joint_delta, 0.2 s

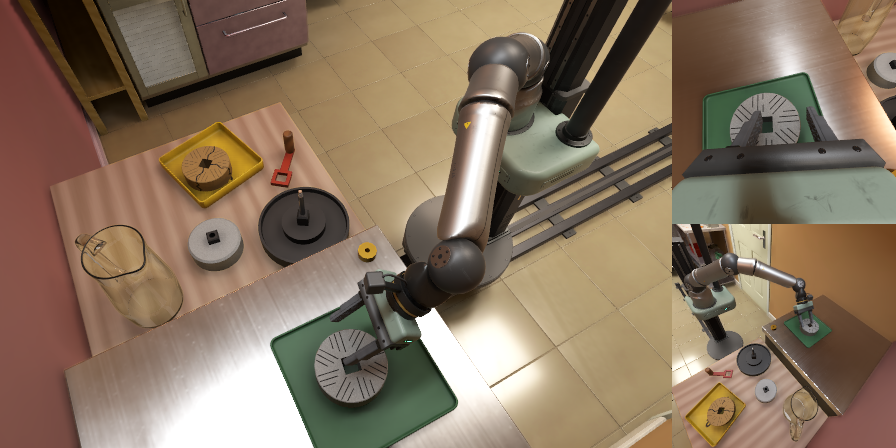R joints -28 52 22 54 -63 57 -104, 730 382 218, 69 -14 -71, -19 -98 0, 64. Torso joints 525. Base. Camera 858 595 944, -25 -48 -84, -88 48 0

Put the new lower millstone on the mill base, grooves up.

R499506492516493488516500 B500500500
